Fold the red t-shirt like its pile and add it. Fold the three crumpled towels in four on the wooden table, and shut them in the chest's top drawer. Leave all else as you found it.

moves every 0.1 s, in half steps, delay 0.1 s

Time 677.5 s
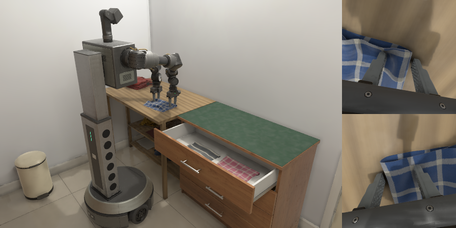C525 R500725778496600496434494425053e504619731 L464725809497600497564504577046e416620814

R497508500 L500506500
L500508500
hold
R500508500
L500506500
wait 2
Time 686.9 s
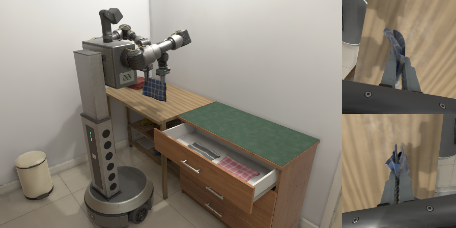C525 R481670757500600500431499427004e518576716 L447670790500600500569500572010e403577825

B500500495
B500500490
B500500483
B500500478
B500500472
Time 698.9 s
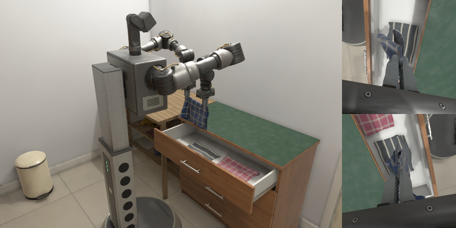C525 R549670632499600500416499446004e575576583 L524670672500600500585500553004e490577717

hold
hold
hold
hold
hold
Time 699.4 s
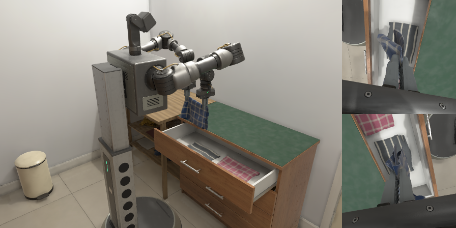C525 R549670632499600500416499446004e575576583 L524670672500600500585500553004e490577717

hold
hold
hold
R497510498500498500500 L495510497500498500500
R493522496 L488522492
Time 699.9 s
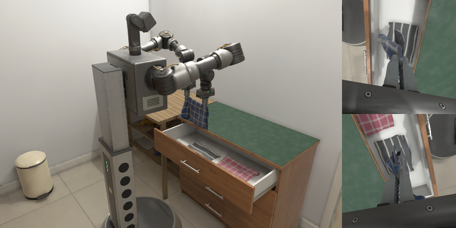C525 R549670632499600500416499446004e575576583 L524670672500600500585500553004e490577717

R491536496500496500500 L483536489500496500500
R489544495500496500500 L481542488500496500500
R489546495500494500500 L481548488500494500500
R490546494500494500500 L480546490500494500500
R492546495 L480546490
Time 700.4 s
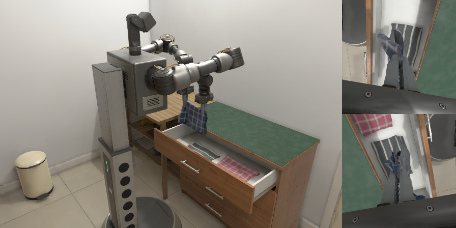C525 R547679631499600500418499443004e576583585 L520679670500600500583500556004e492585717

R491548496501496498500 L483548489500496500500
R491546496501494498500 L487548491500494500500
R492546495500494500500 L488548492500494500500
R493548496500494500500e496534509 L488546492501494498500e508534495
R495548497e495532511 L490548494e507534493
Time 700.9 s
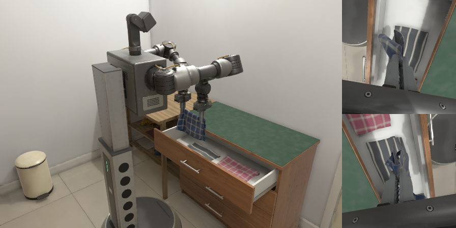C525 R545691630500600500420500440004e576592588 L516692667499600500580500560004e493595716

R495548497501496498500 L493548496500496500500e503538495
R495548497 L495548497e501536498
R495550497 L495550497
R496550495 L495548497501500498500
R498548496 L495548497
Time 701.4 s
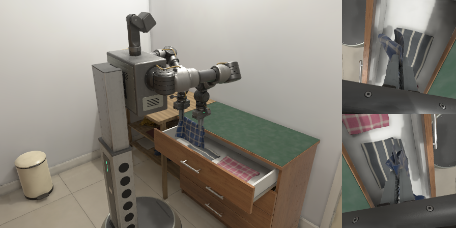C525 R544704629500600500422500438004e575602590 L514704666500600500578500562004e494605715

R497548498 L497550498
R497550498501500498500 L497550498501500498500
R497550498 L498550499
R498550499503500499500e491536503 L498550499
R500550500503500499500 L500550500501500498500
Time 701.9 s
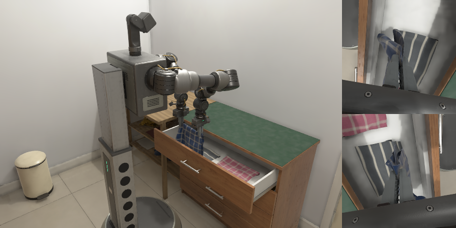C525 R543717629501600500422501438004e574613590 L514717666501600501578499562004e494615713

R503550502503500495500 L502550501503500495500
R505550503505498492500 L505550503505500492500
R507548507508498491500 L509548508506500490500
R511546509509500489500 L512546510506500490500e500530486
R519542515510500488500 L518542516510500488500
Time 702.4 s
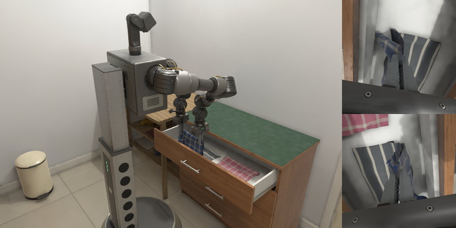C525 R544730629505600504422506437004e571622590 L515730666505600504578493562004e493625710

R526538519511500486500e491544487 L528538520511500486500
R531536525513500484500e491544485 L531536522513500484500e489536491
R531536525513500484500 L531536525513500484500e482544495
R533534526513500484500e490536489 L530534527513500484500
R531534525513500484500e489542484 L530534527513500484500
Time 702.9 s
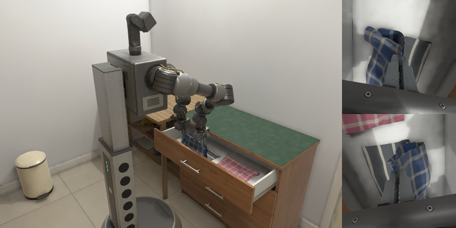C525 R550741635517598513424522439004e569632589 L521741671517598514577478560004e491634707

R531534525514500483500e488540485 L531534525512500481500e487534491
R531536522515500484500 L531536522512500481500e478542493
R528536523515500484500e485538490 L526536522513500484500e480542490
R526534522513500484500e483542486 L525534521513500484500e484538487
R521528516510500488500e485534490 L521528516509500487500e485534490
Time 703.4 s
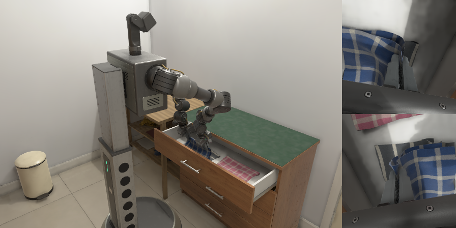C525 R558750641530592524428539443004e565642586 L529750678530592524572461557004e488643705

R515520510508500491500e488520497 L514520511506500490500e484524495
R506510506e493510500 L507510507e492514497
L502504501501500498500
R500500500
hold
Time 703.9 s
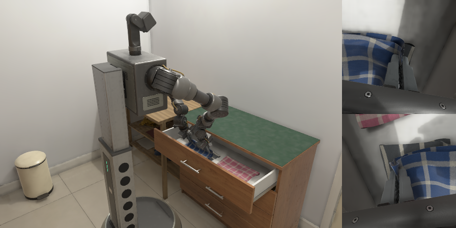C525 R561755644536588529431547445004e563647585 L532755681537588529569453555004e485648703

hold
hold
hold
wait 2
R502506504502500497500 L503506502502500497500
R507514507504500493500e490518494 L507512504503500495500
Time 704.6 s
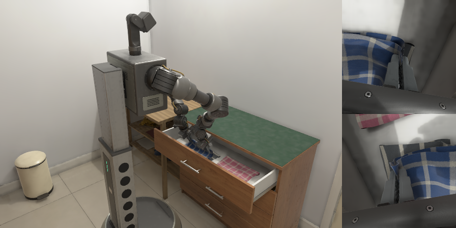C525 R562755644536588529431547445004e563647584 L533755680537588529569453555004e485648703

R511522509505500492500e486528489 L509520508506500494500e490520489
R513526509507500493500e484528492 L511524509507500493500e486528489
R513528509508500491500e481530493 L511528509508500491500e486528484
R511526509508500491500e478532490 L511526509506500490500
R507522504505500492500e481526493 L507522507505500492500
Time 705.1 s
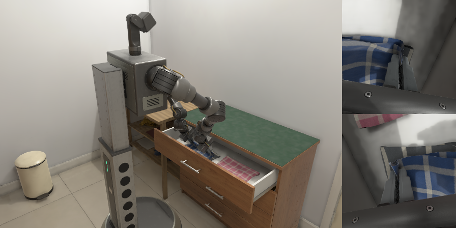C525 R565761646542584534434554448004e559653583 L535761683542584534566446552004e483653700

R505514503504500493500 L505516503503500495500e493516488
R503506502 Le493512496
L501502503
hold
hold
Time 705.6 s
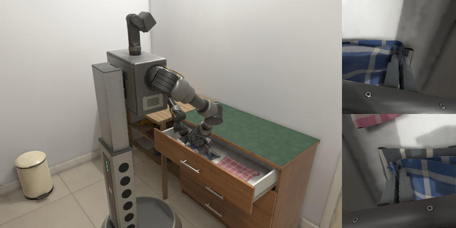C525 R565764647545582536436558449004e556657583 L536763683545582536564443551004e482656698

hold
hold
hold
R500500500500500500520 L500500500500500500520
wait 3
R500500500
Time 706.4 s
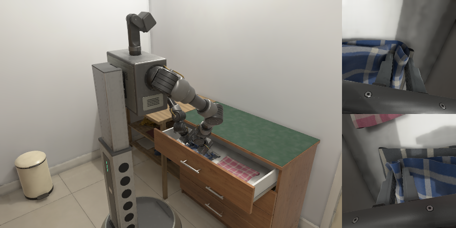C525 R566764647545582536436558449021e556657583 L536763683545582536564443551024e482656698

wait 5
R503498502 L503498502501500498500
R507496507501500498503 L507496507502500497503
R512492510504500498503 L512492510505500496503
R514490511505500496503e502502494 L514488511506500494503
R515486510507500493497e502504489 L514486511507500493500
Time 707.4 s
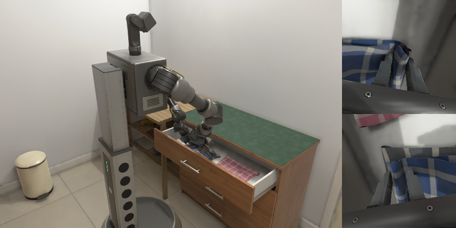C525 R567763648546581537437559450027e556657583 L538763685546581537563441550026e482656698

R513484509506500490500e502504489 L512484510505500492497e496498507
R506482506 L507482504504500493500e492500512
R501482503502500497500 L499482502e490500515
R496484500 L498484499
R496490495 L497490498
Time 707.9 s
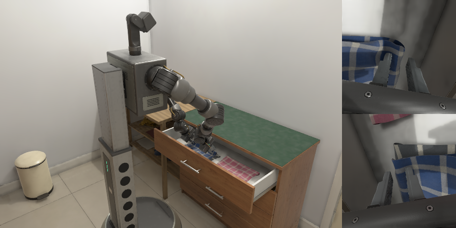C525 R569759650550577540440564452024e557657581 L540759686550576540560435547027e482655700

R497494498 L498494496
R501496498500500500503
hold
R500500500
hold
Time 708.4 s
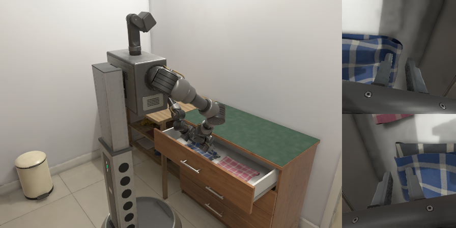C525 R569757649550577540440564452024e558656580 L539757686551576540560435547024e481655701

L500500500
L500500500500500500503
hold
hold
R491488492496500507500 L488488492496500507500
R479474484490500515500 L478474483489500514500
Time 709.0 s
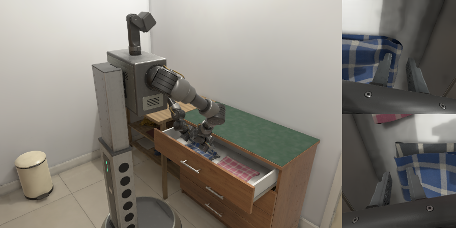C525 R569757649550577540440564452027e558656580 L539757686550577540560436548027e481655701

R472458477484500521500 L470458476483500520500
R465450473480500523503 L466450471479500525500
R463442472479500525500e525474483 L465444473480500528500e487486527
R463440472478500526500e522472495 L465442473480500528503e498484518
R467440474477500528500 L467440474480498528500e506480513
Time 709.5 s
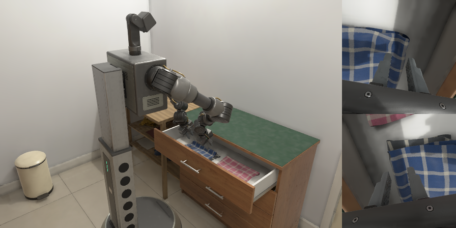C525 R560745643534590528430544444030e565651574 L531745679534590527571457556027e477652709

R470438473478500526500 L469438475481498526504e512476510
R476430478485500519500 L472432480486500517500e520462513
R479424477491500511500 L474428481492500512500e532446513
R482424479494500506500e522454510 L475428484496500507500e539430513
R484426480495502504503e524440518 L476430485497500505500e541420510
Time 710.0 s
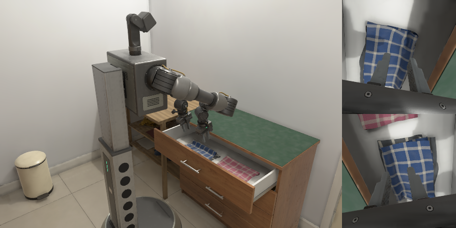C525 R554727637519597516424525439030e570642575 L524728674519597515576476560031e480643713

R484444478e522438517 L478438493497500505500e534424510
R478460474499500502500e520446510 L479444499496500507503e525428509
R469476466504498498500e517456504 L481454504496498507500e517436511
R464480456509498494500e514456504 L482458505497498505500e514438511
R457486444510500492500e510460511 L478466508497500505500e509442513
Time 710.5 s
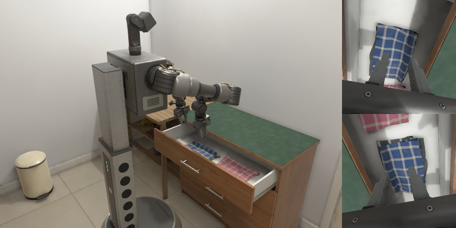C525 R548716630519597517425525439033e575628577 L519714673515598512576481561034e488625717

R454488439509500494500e503476514 L477468509497500505500e506442513
R451490440509498494500e494490520 L478470512497500505500e503448514
R451494440510498492500e482492546 L478474512497500505500e500452514
R453498444511500490500e463486588 L478476512497500505503e493460515
R455504445512500489500e427492636 L477478514497500505500
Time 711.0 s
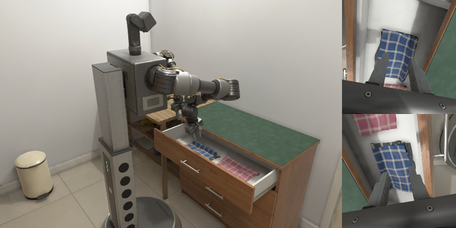C525 R536713614525593527427536442033e575623583 L513706675512599509577485562034e489611720

R462508456511500490500e389504657 L481482514
R476506478507498493500e402510620 L482486512498500503500
R492504495e446506558 L485488512498500503500
Re482502517 L491492506
hold
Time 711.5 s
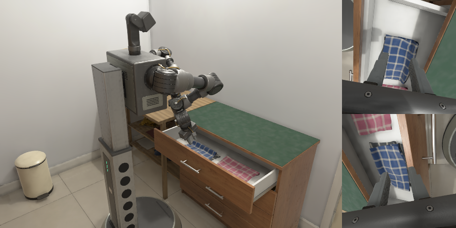C525 R530714607530590533430544444033e556623610 L508702679509599507578489562037e485606724

hold
R500500500500500500500
hold
hold
R495502492501500506497e521498478
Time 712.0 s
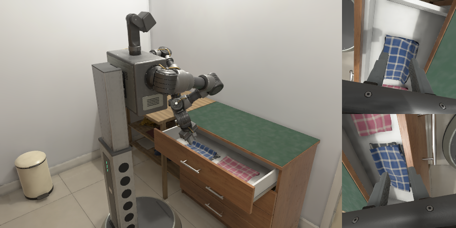C525 R530715607530590533430544444033e556623610 L508702679509599507578489562037e485606725

R491506485501502510490e549502450
R485510479502502516500
R481514478501502520485
R482518479504502519500
R486522481506502516495
